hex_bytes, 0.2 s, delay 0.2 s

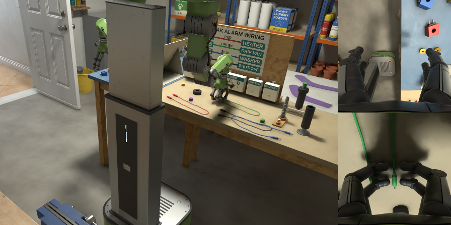R 347 741 1630, -1 100 0, -71 0 -70, 19, tips 18 -18 131, 18 18 130, -18 18 130, -18 -18 130. L -391 617 1841, 0 100 0, 65 0 76, 126, tips 18 74 147, 18 -74 147, -18 -74 147, -18 74 147. Base. Camera 746, 2 46 89, 100 -5 0

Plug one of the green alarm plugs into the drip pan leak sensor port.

7F7802820800800800D7F800800800800800800800800800800800800800800800800800800000800800800800800800800800800800800800800800800
